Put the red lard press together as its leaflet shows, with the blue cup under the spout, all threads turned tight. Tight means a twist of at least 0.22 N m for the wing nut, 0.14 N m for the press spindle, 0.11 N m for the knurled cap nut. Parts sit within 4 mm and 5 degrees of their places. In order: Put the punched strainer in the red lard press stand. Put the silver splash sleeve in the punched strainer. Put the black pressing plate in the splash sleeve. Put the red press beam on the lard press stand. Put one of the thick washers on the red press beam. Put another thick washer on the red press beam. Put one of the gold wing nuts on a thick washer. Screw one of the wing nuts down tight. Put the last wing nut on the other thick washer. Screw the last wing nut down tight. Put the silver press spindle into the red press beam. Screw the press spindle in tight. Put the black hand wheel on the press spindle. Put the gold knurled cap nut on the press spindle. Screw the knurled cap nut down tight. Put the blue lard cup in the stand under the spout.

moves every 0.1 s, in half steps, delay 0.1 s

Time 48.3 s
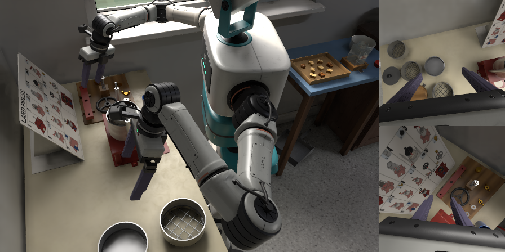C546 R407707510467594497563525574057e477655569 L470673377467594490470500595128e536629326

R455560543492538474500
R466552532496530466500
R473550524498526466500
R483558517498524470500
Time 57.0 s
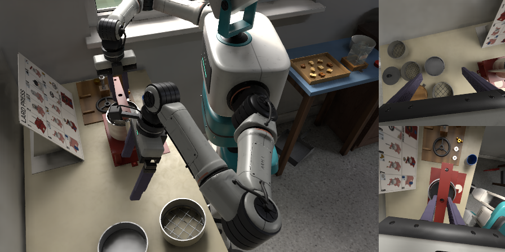C546 R447689472500600500593500536032e464629545 L470673377467594490470500595128e536629326

R502516500
R502520500
R500516500
R500512500
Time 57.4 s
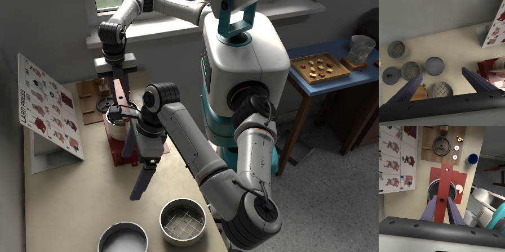C546 R447693472500600500593500536032e464631545 L470673377467594490470500595128e536629326

R500506500
hold
R502496500
hold
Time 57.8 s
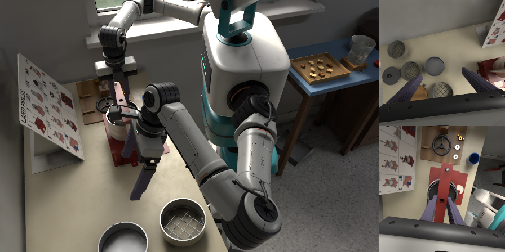C546 R447696472500600500593500536032e464632545 L470673377467594490470500595128e536629326

hold
R500498500
R500500500
hold
hold
R500496500
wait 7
R500500500500500500516
hold
hold
hold
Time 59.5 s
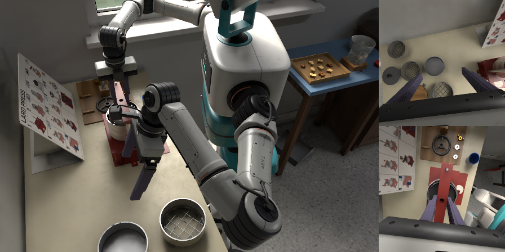C546 R447696472500600500593500536032e464632545 L470673377467594490470500595128e536629326

hold
hold
R502496500
R500482500
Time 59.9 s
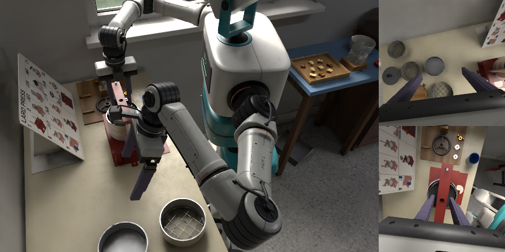C546 R447696472500600500593500536048e464632545 L470673377467594490470500595128e536629326

R500464502500498502486
R504444508496490508500
R511436519491482519500
R523456547488472531500
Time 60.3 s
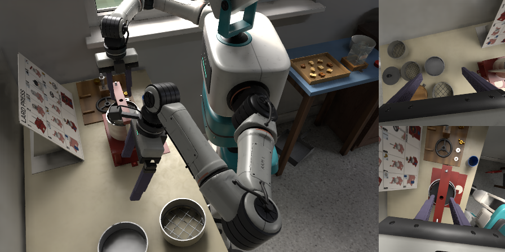C546 R448686473495600498591505541047e465628547 L470673377467594490470500595128e536629326

R534484570490464537500
R539504584500460528500
R535518588511456515500
R525532585516456507500
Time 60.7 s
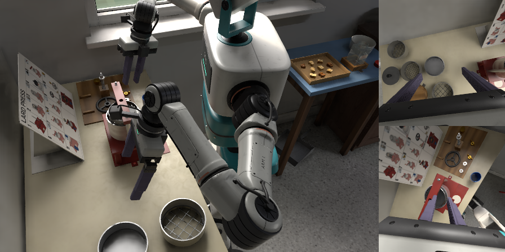C546 R455683488474596489573527563034e476628567 L470673377467594490470500595128e536629326

R515542583520456505500
R503552582522452505500
R491560581524450503500
R477572578524446503500
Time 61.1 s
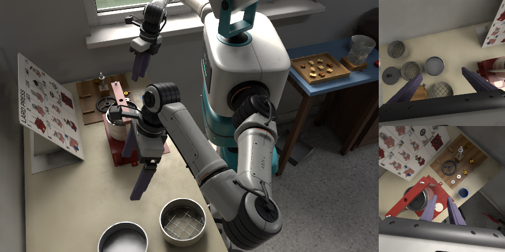C546 R458693506473596494544518588034e489634582 L470673377467594490470500595128e536629326

R467582574526442504500e550522535
R456588571526440504500
R450590565522440503500
R448594559512444501500
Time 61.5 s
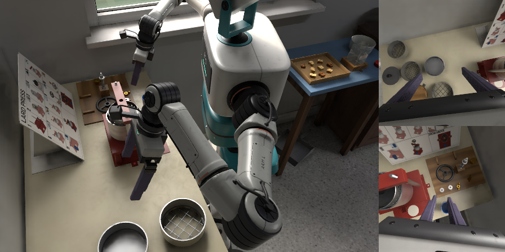C546 R450711522472596500502501600034e500640590 L470673377467594490470500595128e536629326

R449594553502450500500
R456586539496460502500
R465574520494470504500
R478556505496484502500
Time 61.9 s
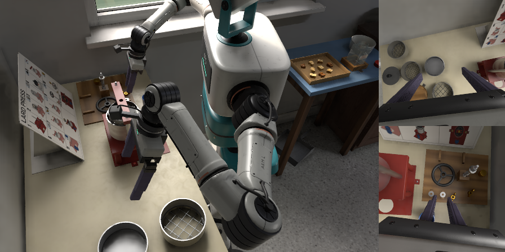C546 R440731533473596492468499595034e505644592 L470673377467594490470500595128e536629326

R486536497
R494518494
hold
hold
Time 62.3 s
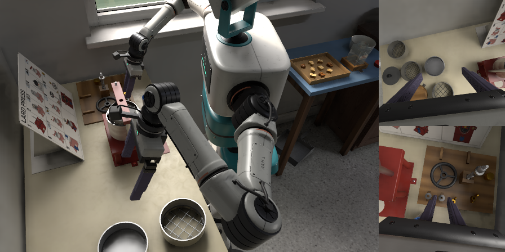C546 R438738532473596490464500593034e503647591 L470673377467594490470500595128e536629326

hold
R494520498e490502495
R488540495e479506489
R488538495
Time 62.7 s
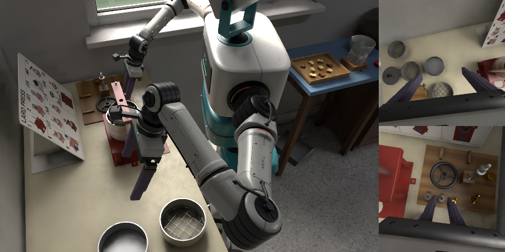C546 R437741532473596490464500593034e503647591 L470673377467594490470500595128e536629326

R492522498500498502500
R498510498
hold
R500500500
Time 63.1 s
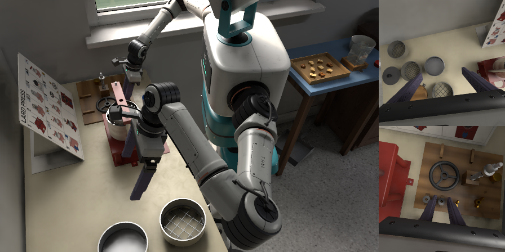C546 R436746531473596489463500593034e500649589 L470673377467594490470500595128e536629326

hold
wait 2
R500500500500502500478
hold
hold
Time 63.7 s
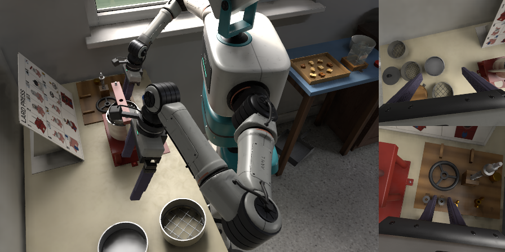C546 R436745532472596490464500593034e500649589 L470673377467594490470500595128e536629326

hold
hold
hold
R502490502
R506472504
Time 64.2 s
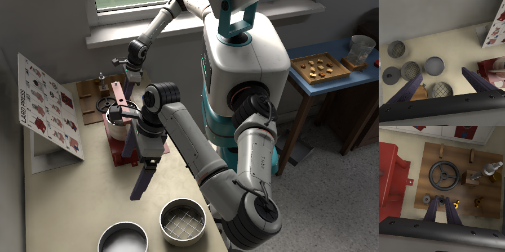C546 R436745532472596490464500593023e500649589 L470673377467594490470500595128e536629326

R514446503
R522420499
R525402488
R524392472
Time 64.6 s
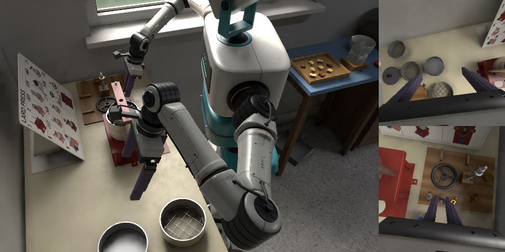C546 R438734532472595490464500593023e505645592 L470673377467594490470500595128e536629326

R521392455500500498500
R518396439e469474488
R516400429e452470477 Le502496500
R516402427e446468471
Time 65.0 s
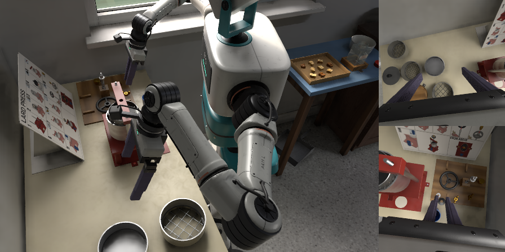C546 R443711523472595489464500593023e504640592 L470673377467594490470500595128e536629326

R517404425e440466462
R517408419e433460450
R517416413e432452444
R518424409
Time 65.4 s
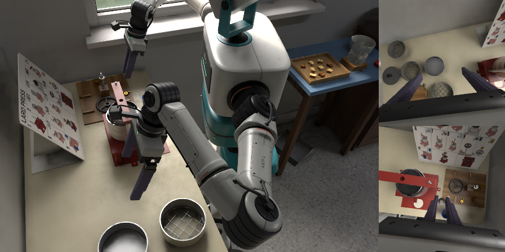C546 R446690506472596490464500593023e491632584 L470673377467594490470500595128e536629326

R520434403
R520446399
R521456392
R523466388498498500500
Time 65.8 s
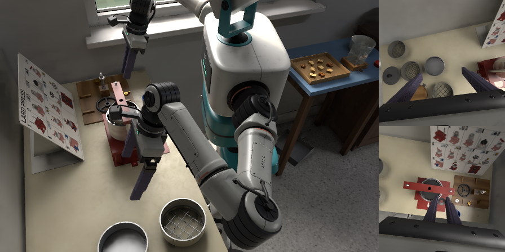C546 R450675485473596490464499593023e476621566 L470673377467594490470500595128e536629326

R523478388
R523490388e471470392
R518506405e480482409
R512526435e486500439
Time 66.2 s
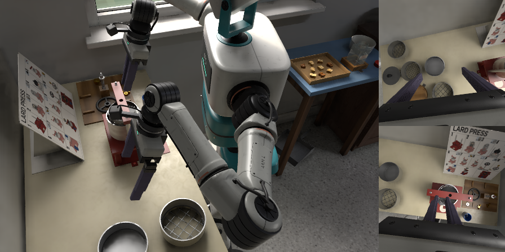C546 R455670461473596490464499593023e467614542 L470673377467594490470500595128e536629326

R508538465
R503538488
R500528498
R498514500
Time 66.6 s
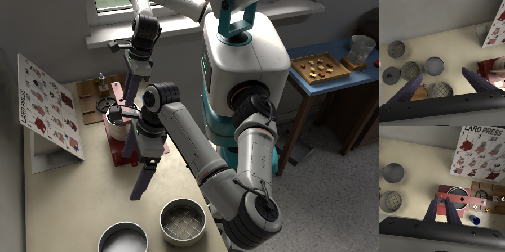C546 R457677451472596489463500593023e464615533 L470673377467594490470500595128e536629326

hold
hold
hold
hold
R488508495 Le496508502
